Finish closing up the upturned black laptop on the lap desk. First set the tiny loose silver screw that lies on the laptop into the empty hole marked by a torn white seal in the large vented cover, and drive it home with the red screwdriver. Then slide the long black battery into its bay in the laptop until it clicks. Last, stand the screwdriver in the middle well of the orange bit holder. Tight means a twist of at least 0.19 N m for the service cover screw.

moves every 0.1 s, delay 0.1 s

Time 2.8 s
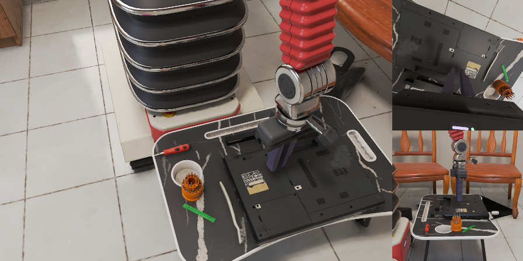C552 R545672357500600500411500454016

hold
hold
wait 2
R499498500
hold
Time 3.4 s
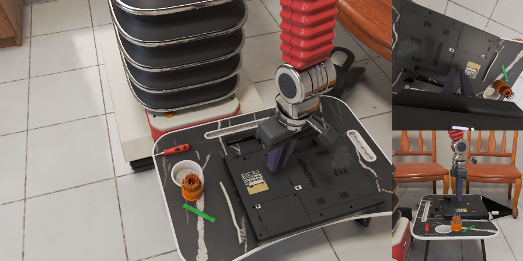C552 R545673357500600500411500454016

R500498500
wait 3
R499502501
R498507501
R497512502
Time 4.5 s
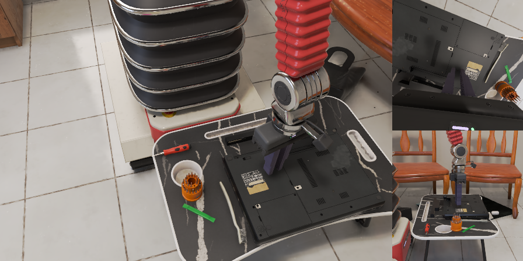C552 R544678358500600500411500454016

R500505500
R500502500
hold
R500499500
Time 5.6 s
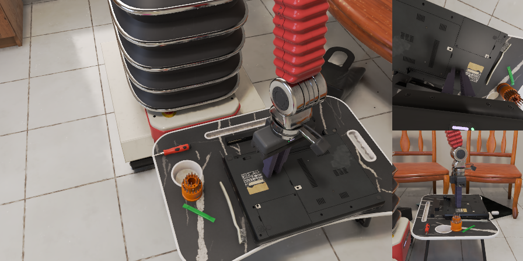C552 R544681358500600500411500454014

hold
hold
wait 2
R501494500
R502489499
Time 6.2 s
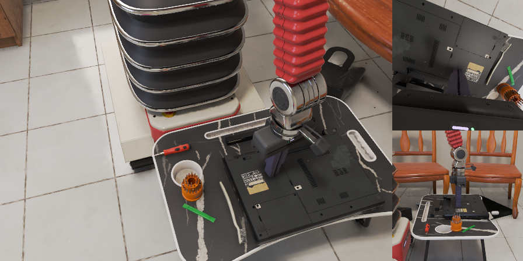C552 R544681358500600500411500454003

R510486493
R518487486500498500500
R526491480501497500500
R528496479500497500500
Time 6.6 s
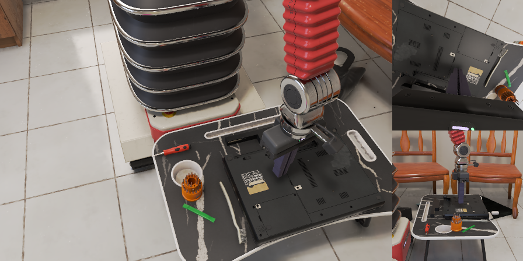C552 R549676354500600500412500452003

R525500482500498499500
R519503487
R510506492500499499500
R504508497
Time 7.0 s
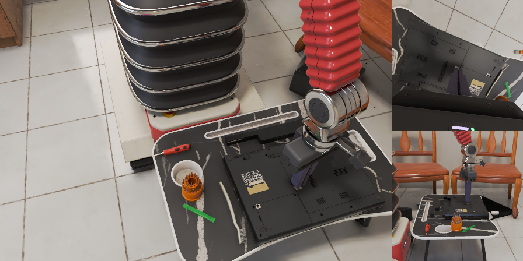C552 R558677347500600501413501450003

R501507499
R500504500499500500500
hold
hold
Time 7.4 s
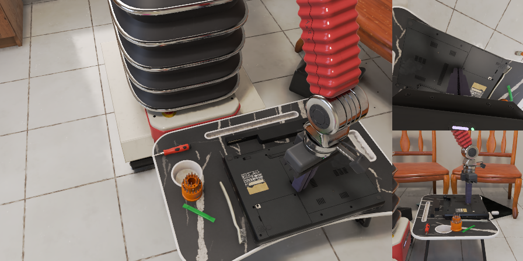C552 R559680347500600500414500449003

hold
R500499500
R500500500
R500501500
R500501500
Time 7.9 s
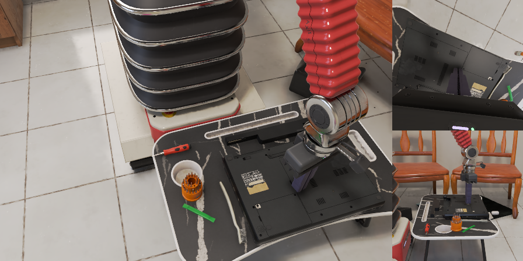C552 R559680347500600500414500449003

hold
R500500499
R500500500
R500500500
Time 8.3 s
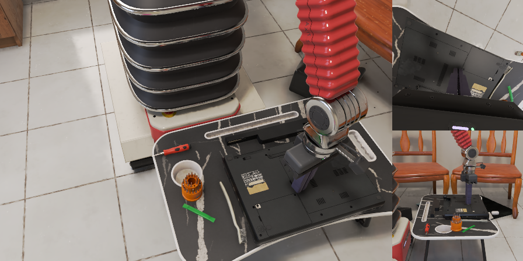C552 R559681346500600500414500449003

R500500500
hold
hold
R500499500
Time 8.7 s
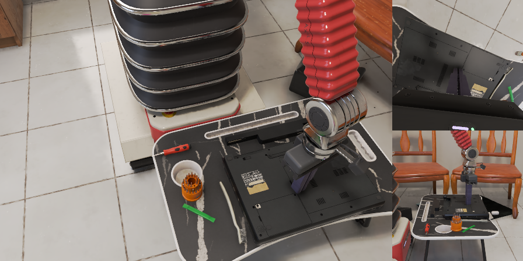C552 R559682346500600500414500449003

R500500500
hold
R500499500
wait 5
R500499500500500500511
hold
hold
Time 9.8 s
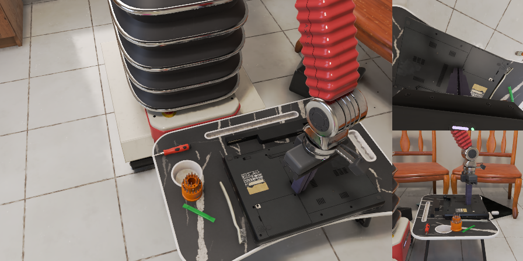C552 R559682346500600500414500449003

hold
hold
hold
R499498501
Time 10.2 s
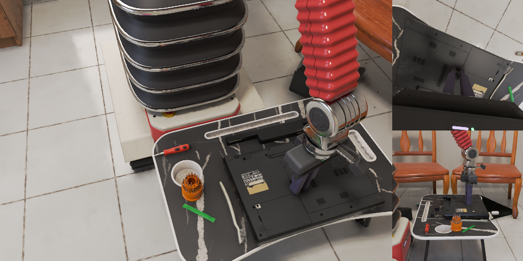C552 R559682346500600500414500449014

R499494501
R498488501500501500513
R489484505500508500500
R477485511500517500500
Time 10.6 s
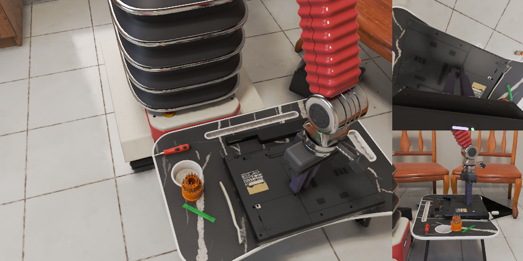C552 R558679347500600500413500451014

R464490516500526500500
R457495520500531500500
R453498522501534500500
R453499522501534500500
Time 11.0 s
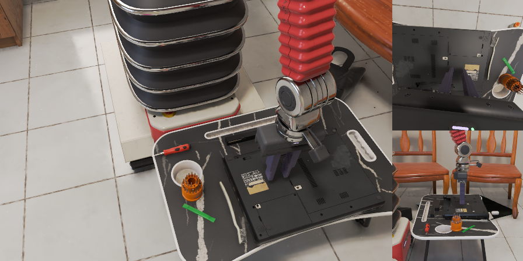C552 R543676354501600499401500486027

R453499521501534501500
R453499522500534501500
R453499522500534500500
R453499523500534500500
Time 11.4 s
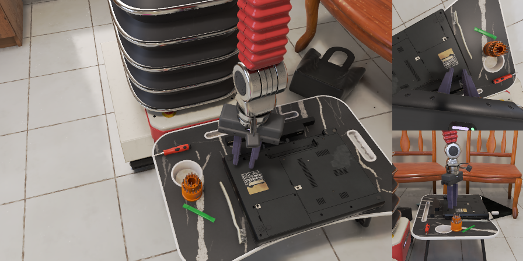C552 R525676362500600500406500533027

R453499521501534500500
R453499521501534501500
R453500522500534501500
R454499523500533500500
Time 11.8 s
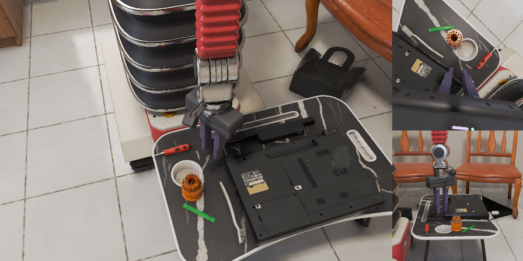C552 R505676371500600500432500574027

R457502521500531500500
R462505519500527500500
R475509513500518500500
R488511506500509500500
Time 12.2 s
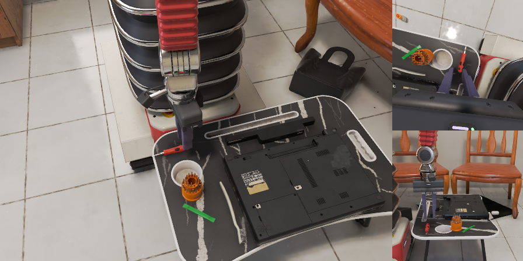C552 R489677379500600500467500594027

R497508501500503500500
hold
hold
hold
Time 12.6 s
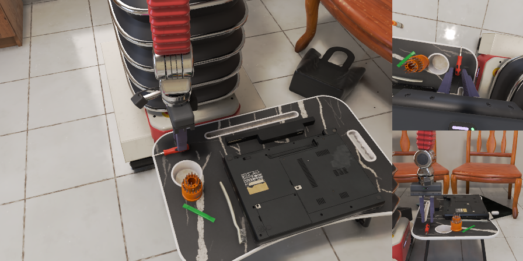C552 R488680380500600500471500596027

R500505501
R500511502500501500500
R500515502
R501514500
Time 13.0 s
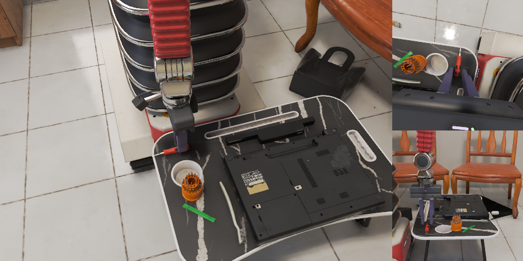C552 R488683380500600500472500596027

R501514501
R500511500
R500506500
R500501499
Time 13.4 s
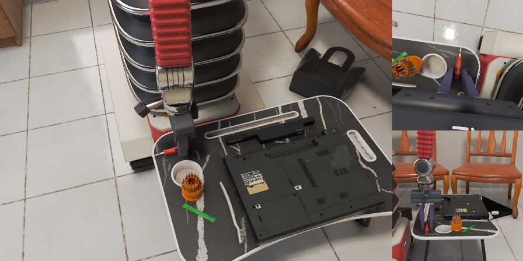C552 R488689380500600500472500596027

hold
R500499501500500500494
hold
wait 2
R499499500500500500494
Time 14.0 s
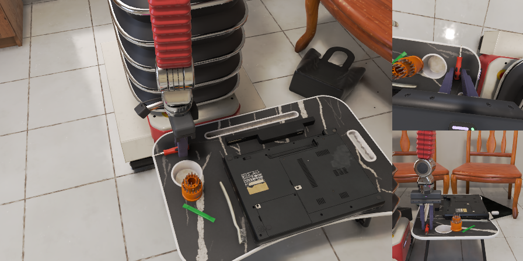C552 R488689380500600500472500596021

hold
R500499500500500500494
hold
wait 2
R500492500
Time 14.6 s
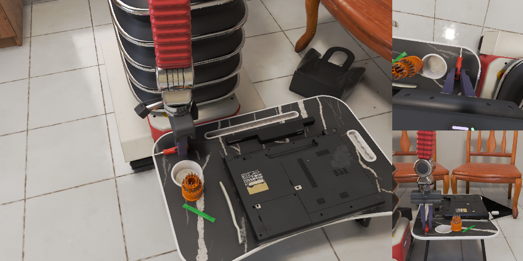C552 R488689380500600500472500596016

R502485499500499500500
R508478494501495500500
R516475489502489500500
R523478485503485500500
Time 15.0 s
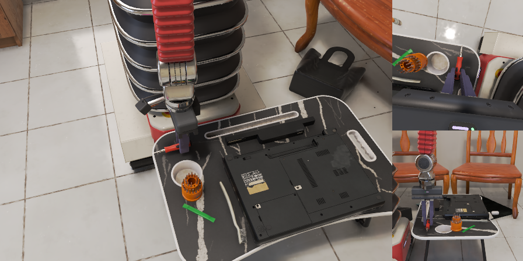C552 R490683379500600501468499595016

R527484483504483500500
R526489484504483499500
R523490486505485497500
R515493491506491494500
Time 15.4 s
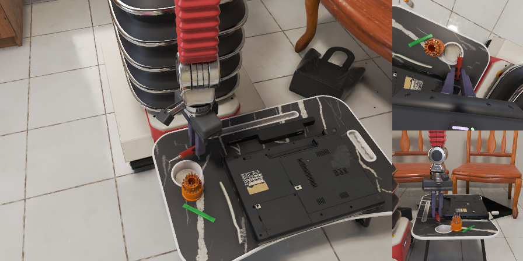C552 R500677372500600506447495585016

R507495496507497491500
R501498500508501489500
R500498500509501487500
R499499499510501486500
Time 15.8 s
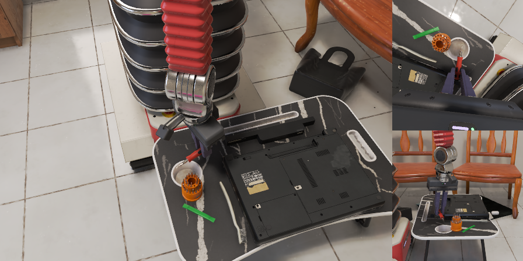C552 R503676371511598516443493582016

R498499499511502485500
R498499499512502484500
R497499499511501484500
R496503498509501486500
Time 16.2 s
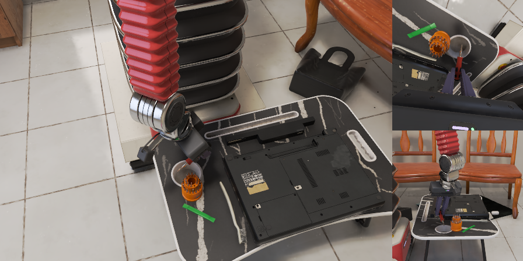C552 R502676370532590531443492582016

R494508497507501489500
R494512498504500494500
R494513498
R494509497
